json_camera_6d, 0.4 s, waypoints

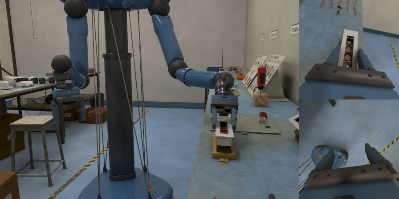R -310 80 1019, 16 99 0, -79 12 -60, 94. L 253 86 882, -20 71 -68, -97 -3 25, 53. Base. Camera 330, -2 -98 -19
{"right": {"position": [-0.310, 0.080, 1.019], "rotation": [0.595, -0.099, -0.797, -0.788, 0.125, -0.603], "gripper": 0.094}, "left": {"position": [0.253, 0.086, 0.882], "rotation": [-0.156, -0.704, -0.693, -0.967, -0.033, 0.252], "gripper": 0.053}, "base": [0.000, 0.000, 0.000]}

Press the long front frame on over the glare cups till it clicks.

{"right": {"position": [-0.310, 0.080, 1.019], "rotation": [0.595, -0.099, -0.797, -0.788, 0.125, -0.603], "gripper": 0.094}, "left": {"position": [0.253, 0.100, 0.885], "rotation": [-0.156, -0.704, -0.693, -0.967, -0.033, 0.251], "gripper": 0.043}, "base": [0.000, 0.000, 0.000]}
